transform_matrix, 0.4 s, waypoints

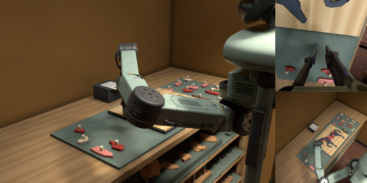R 634 86 91, 0 -1 -100, -99 -11 0, 26. Base. Camera -169 979 617, 61 -72 -34, -76 -65 0
matrix: 0.111 -0.994 0.000 0.634 -0.994 -0.111 -0.006 0.086 0.006 0.001 -1.000 0.091; gripper: 0.026
base: 0.000 0.000 0.000

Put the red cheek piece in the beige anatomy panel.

matrix: -0.390 -0.921 -0.009 0.587 -0.921 0.390 0.001 0.192 0.003 0.009 -1.000 0.089
